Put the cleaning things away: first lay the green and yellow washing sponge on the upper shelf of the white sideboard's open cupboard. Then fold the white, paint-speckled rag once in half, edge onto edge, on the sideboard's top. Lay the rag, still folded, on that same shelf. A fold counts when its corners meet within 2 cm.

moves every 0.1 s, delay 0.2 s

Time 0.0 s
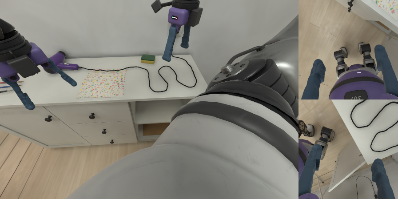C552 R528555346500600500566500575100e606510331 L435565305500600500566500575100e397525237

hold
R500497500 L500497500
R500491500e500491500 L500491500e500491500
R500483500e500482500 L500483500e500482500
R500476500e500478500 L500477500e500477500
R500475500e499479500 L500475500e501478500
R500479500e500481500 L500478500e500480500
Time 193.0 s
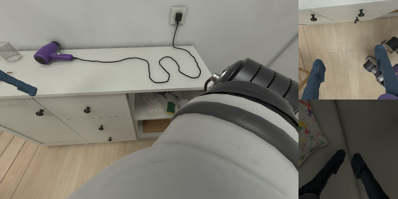C552 R523680431476551582547432556014e557611320 L402567306497599514597500524100e386526222

R503499501500501502500
hold
hold
R496493489501498495505
R493485476501495489512
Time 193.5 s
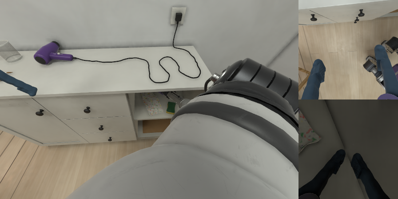C552 R526679433475549584555436554014e558611320 L402567306497599514597500524100e386526222

R491480467501493486500
R490479463502492485517
R491483458502493487500
R493487453501495491512
R495492449500496494500
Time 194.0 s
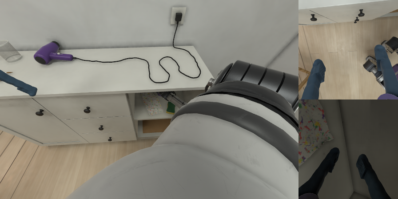C552 R522670417478552582534425557038e568614307 L402567306497599513597500524100e386526222

R497496447499498497513
R498498446499499498500
R498499446500499498513
R498500446500499498500
R498500445500498498513
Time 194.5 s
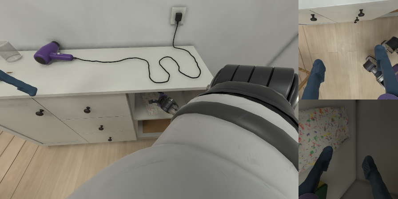C552 R520667386478555581524423559074e577615278 L402567306497599513597500524100e386526222

R498499445499498498500
R497498447499499499510
R497499452500499499500
R498500458500499498503e501485467
R499500469e508488482
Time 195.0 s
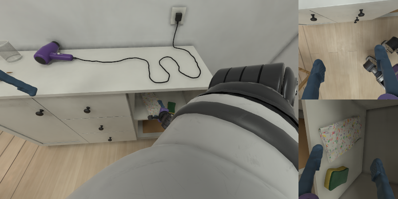C552 R519666359478557579520423561096e577611256 L402567306497599513597500524100e386526222

R499500480
R499500490
hold
hold
hold
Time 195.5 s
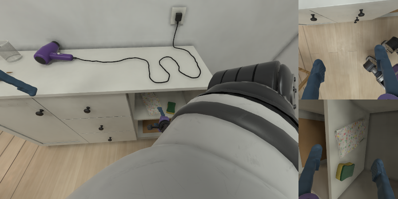C552 R518665347479557579519423561099e577605245 L402567306497599514597500524100e387526222

hold
hold
hold
hold
hold
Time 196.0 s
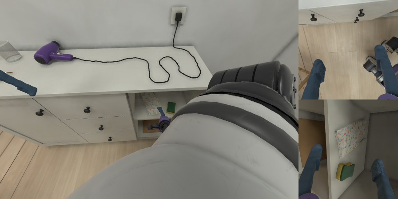C552 R518666347479557579519423561099e577605245 L402567306497599514597500524100e386526222

hold
hold
hold
hold
hold
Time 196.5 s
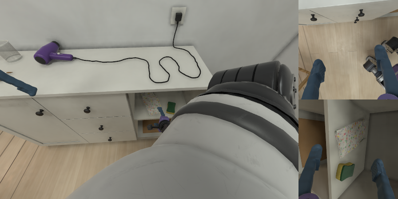C552 R518666347479557579519423561099e577605245 L402567306497599514597500524100e386526222

done
